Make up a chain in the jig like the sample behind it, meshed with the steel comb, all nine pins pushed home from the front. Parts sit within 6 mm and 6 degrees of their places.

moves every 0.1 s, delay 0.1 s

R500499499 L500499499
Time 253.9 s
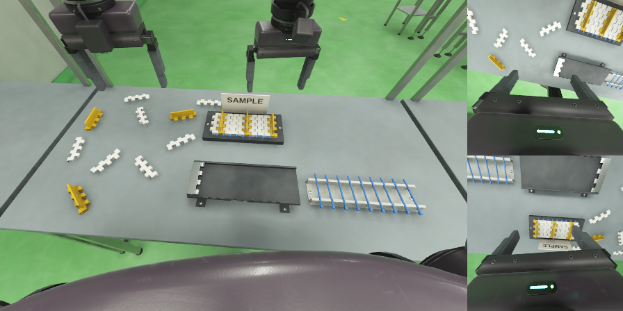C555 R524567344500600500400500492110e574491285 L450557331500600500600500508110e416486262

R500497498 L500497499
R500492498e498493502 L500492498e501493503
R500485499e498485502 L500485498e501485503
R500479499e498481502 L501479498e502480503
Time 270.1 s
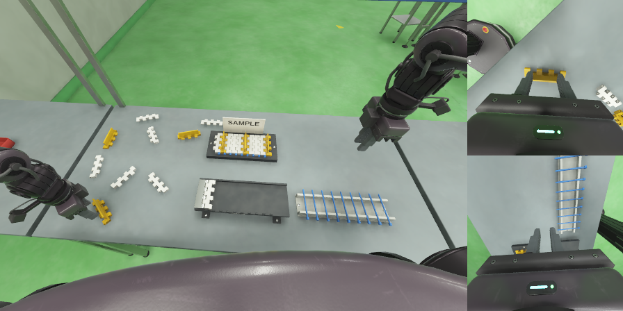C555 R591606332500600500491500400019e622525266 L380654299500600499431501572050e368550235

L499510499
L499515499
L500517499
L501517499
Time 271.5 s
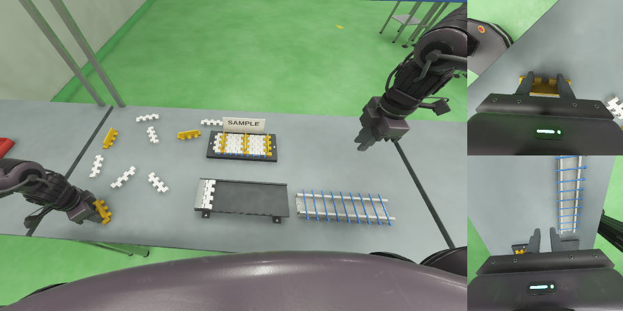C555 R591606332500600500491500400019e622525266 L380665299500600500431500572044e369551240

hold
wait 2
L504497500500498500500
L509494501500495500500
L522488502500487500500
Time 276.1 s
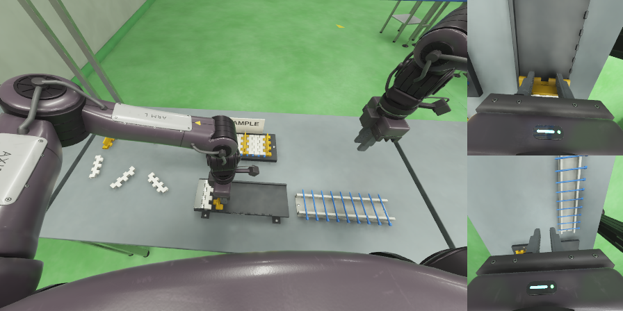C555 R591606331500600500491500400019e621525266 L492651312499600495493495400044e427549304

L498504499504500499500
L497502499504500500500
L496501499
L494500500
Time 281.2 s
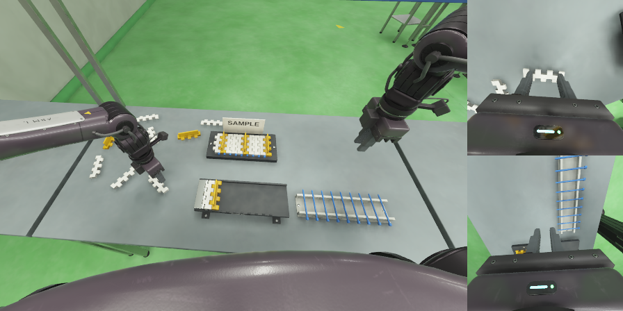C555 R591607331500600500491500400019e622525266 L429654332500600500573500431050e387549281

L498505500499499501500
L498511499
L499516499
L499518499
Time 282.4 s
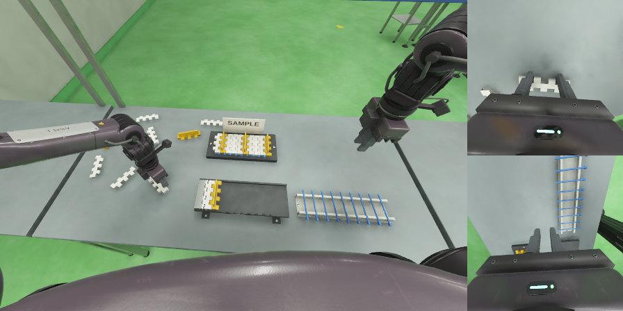C555 R591607331500600500491500400019e622525265 L428665332499600500573500432050e390555283

hold
hold
hold
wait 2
L504495498500501500500
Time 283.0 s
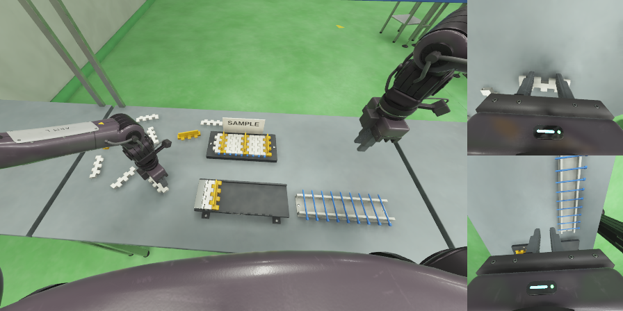C555 R591607331500600500491500400019e622525265 L428665332499600500573500432044e390555283

L509488496500503500500
L522477492500508499500e503488504
L536467488499513499500e508484509
L547462485499517500500e514483514
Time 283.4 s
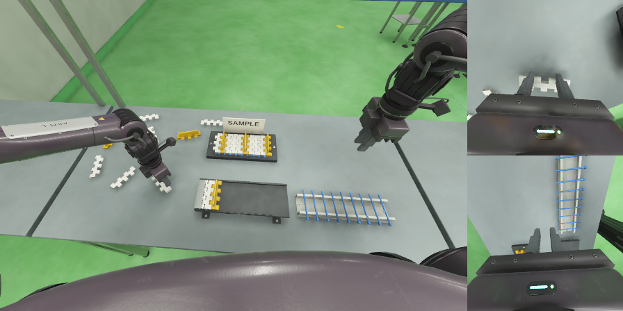C555 R591606331500600499491500400019e622525265 L436657330500600500567500426044e390552283

Re500502503 L553462483499520500500e520483518
L556464482498521499500e525483520
L556468482498520499500e530484521
L555479482499520499500e540482523
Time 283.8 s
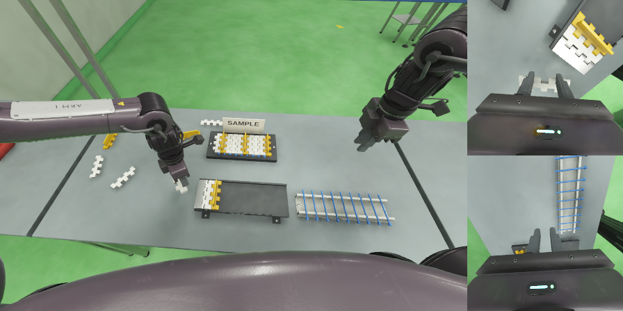C555 R591607331500600500491500400019e622527266 L459641323501600498542498409044e398544290

L554490482499520500500e545487523
L554497482499520500500e546495521
L553502483499520499500e547503518
L546511485499517499500e543508514
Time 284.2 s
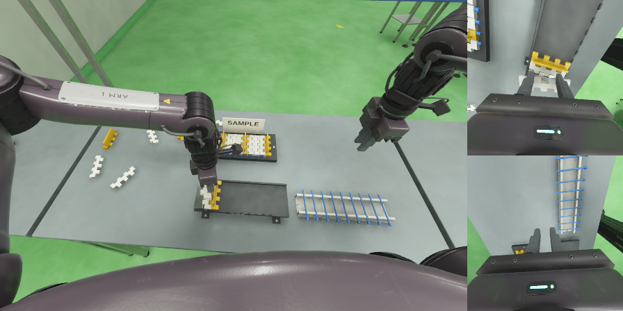C555 R591607331500600500491500400019e622526266 L484638315499600496511496401044e416538300

L537519487499513499500e539512510
L522524492499508499500
L509524496500504499500
L501518498
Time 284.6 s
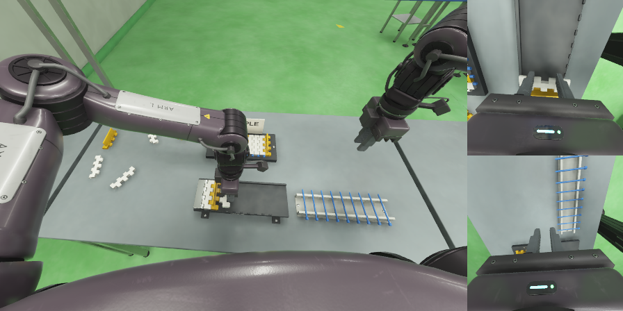C555 R591606331500600500491500400019e621526266 L498646311499600494494494400044e432543305

L499509499
L499503499
hold
hold
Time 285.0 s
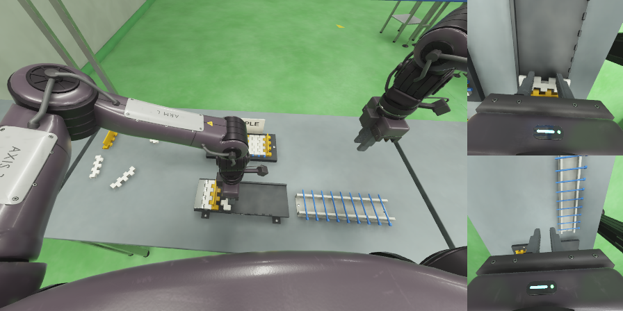C555 R591606331500600500491500400019e622526266 L498650311500600495494495400044e434546305

hold
L499499499
hold
hold
L498499498
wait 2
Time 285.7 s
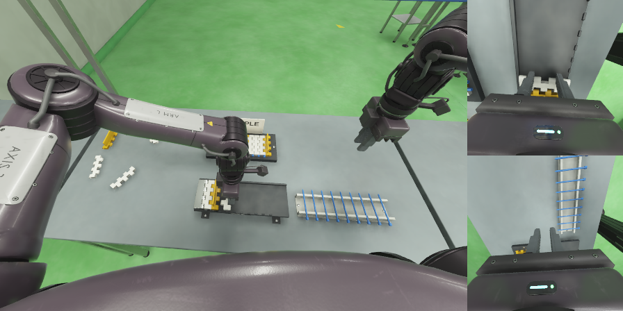C555 R591606331500600500491500400019e622526266 L498650311500600495494495400044e433546305

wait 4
L499501500500501500500
L498503501
L498503501
L498503502501500500500
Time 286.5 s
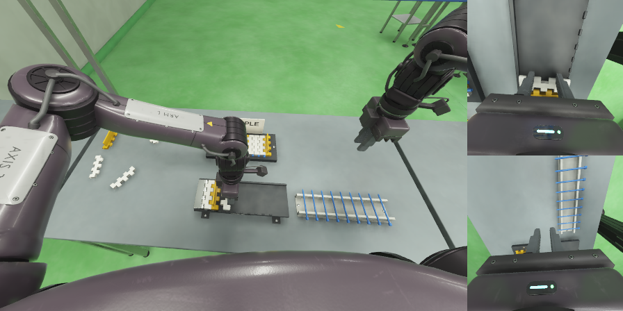C555 R591606331500600500491500400019e622526266 L498651311499600495493495400044e433547305

L498504501503500500500
L498504500504500500500
L497503500503500500500
L496502500502500500500
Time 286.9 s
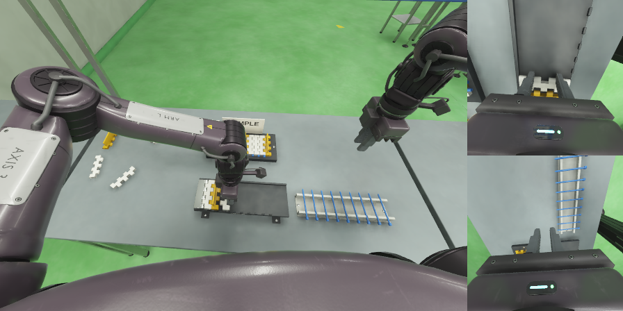C555 R591606331500600500491500400019e622526266 L497653312499600498493498400044e434547305

L494500501
L492500501
L492500501
L493500500
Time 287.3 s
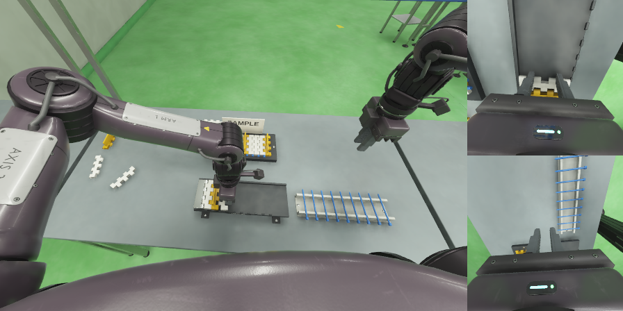C555 R591606331500600500491500400019e622526266 L495653312499600500493500400044e432547305

hold
hold
L498499500
hold
L498500500501500500510
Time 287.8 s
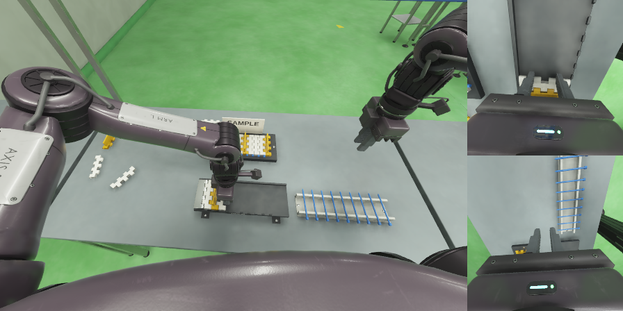C555 R591606331500600500491500400019e622526266 L494653312499600500493500400044e431547305

L498500500501500500506
hold
hold
L499499499
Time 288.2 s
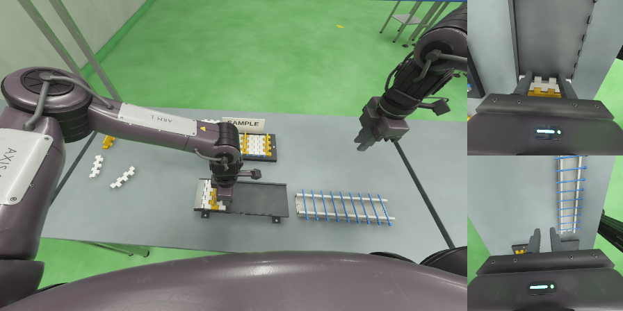C555 R591606331500600500491500400019e622526266 L494654312499600500493500400052e430547305

L500495498
L500489498
L497478499500498500500
L493470501500494499500e491482497
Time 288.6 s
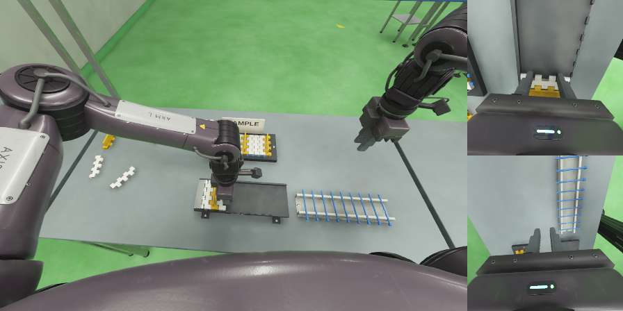C555 R591606331500600500491500400019e622526266 L494650312499600500493500400050e430546304

L481471503500487500500
L470478506500479500500
L459488508500472500500
L452496510500467500500
